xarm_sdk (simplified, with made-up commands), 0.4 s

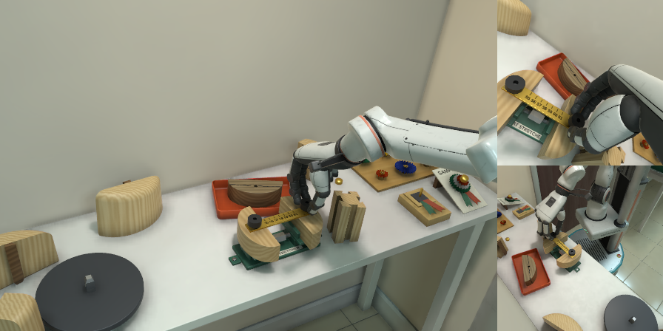R 463 269 920, 0 0 -100, 94 35 0, 22, tips 21 46 176, 33 89 178, 9 89 178, -14 60 80, -31 59 72. Base. Camera -464 561 1681, 81 -13 -57, -11 -99 6
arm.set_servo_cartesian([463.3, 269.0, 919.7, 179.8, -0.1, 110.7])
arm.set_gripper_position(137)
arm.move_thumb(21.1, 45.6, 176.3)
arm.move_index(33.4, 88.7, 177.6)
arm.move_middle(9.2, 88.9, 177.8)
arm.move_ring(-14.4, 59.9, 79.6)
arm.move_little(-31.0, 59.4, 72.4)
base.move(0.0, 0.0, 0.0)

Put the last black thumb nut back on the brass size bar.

arm.set_servo_cartesian([462.9, 269.0, 918.8, 179.7, -0.2, 93.6])
arm.set_gripper_position(43)
arm.move_thumb(23.4, 66.7, 169.9)
arm.move_index(32.2, 79.3, 174.7)
arm.move_middle(8.2, 76.8, 172.7)
arm.move_ring(-14.4, 61.9, 78.6)
arm.move_little(-30.3, 58.9, 72.9)
base.move(0.1, -0.1, 0.0)
